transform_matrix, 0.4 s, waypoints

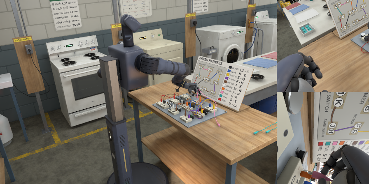R 561 -113 69, -14 -88 -45, 98 -18 4, 1, tips 17 35 107, 19 55 108, 7 45 63, -10 44 55, -22 42 50. L 321 433 271, -6 -34 -94, -98 17 0, 14, tips 17 -27 106, 17 -67 108, 7 -44 74, -10 -40 67, -21 -39 59. Base. Camera -650 -1454 865, 42 82 -38, 87 -48 -8
right matrix: 0.116 0.983 -0.142 0.561 0.439 -0.179 -0.881 -0.113 -0.891 0.040 -0.452 0.069; gripper: 0.001; thumb: 0.017 0.035 0.107; index: 0.019 0.055 0.108; middle: 0.007 0.045 0.063; ring: -0.010 0.044 0.055; little: -0.022 0.042 0.050
left matrix: -0.165 -0.985 -0.059 0.321 -0.923 0.175 -0.342 0.433 0.347 -0.002 -0.938 0.271; gripper: 0.014; thumb: 0.017 -0.027 0.106; index: 0.017 -0.067 0.108; middle: 0.007 -0.044 0.074; ring: -0.010 -0.040 0.067; little: -0.021 -0.039 0.059
base: 0.000 0.000 0.000

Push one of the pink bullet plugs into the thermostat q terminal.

right matrix: 0.114 0.984 -0.138 0.562 0.439 -0.175 -0.881 -0.113 -0.891 0.040 -0.452 0.064; gripper: 0.000; thumb: 0.019 0.046 0.101; index: 0.021 0.045 0.102; little: -0.022 0.042 0.051
left little: -0.021 -0.039 0.060
